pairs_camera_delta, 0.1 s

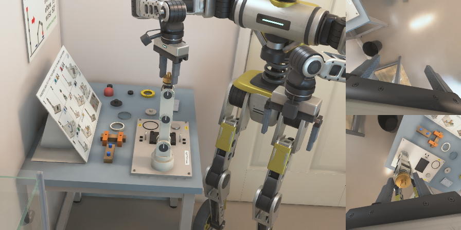R -13 -118 1329, -8 85 52, -63 -44 64, 46. L 290 55 1089, -8 86 51, 83 34 -44, 110. Base. Camera 936, 8 -86 -51

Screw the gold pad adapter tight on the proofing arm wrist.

R: position x=+0 y=+0 z=+0 rotation rx=+0.0 ry=-0.6 rz=-0.3 | L: position x=+0 y=+0 z=+0 | base forward=+0 left=+0 turn_left=+0.0
